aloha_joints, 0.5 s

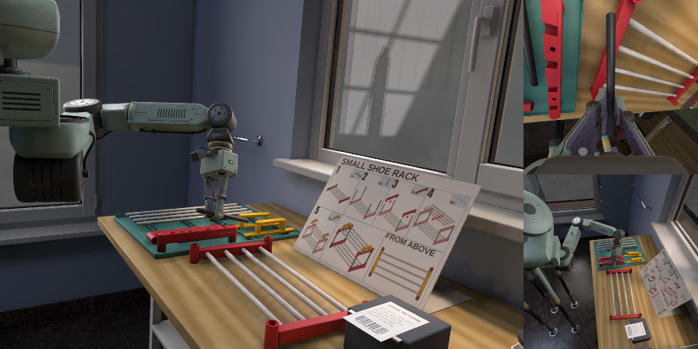R joints -74 102 81 115 50 87 125, 592 17 919, -22 -38 -90, 26 -91 33, 10. Torso joints 615. Base. Camera 94 -875 1200, 57 81 -18, 82 -56 7
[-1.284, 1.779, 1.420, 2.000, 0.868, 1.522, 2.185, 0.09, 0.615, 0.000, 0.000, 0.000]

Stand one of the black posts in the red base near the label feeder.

[-0.917, 1.813, 1.556, 1.729, 0.511, 1.426, 1.819, 0.00, 0.615, 0.000, 0.000, 0.000]
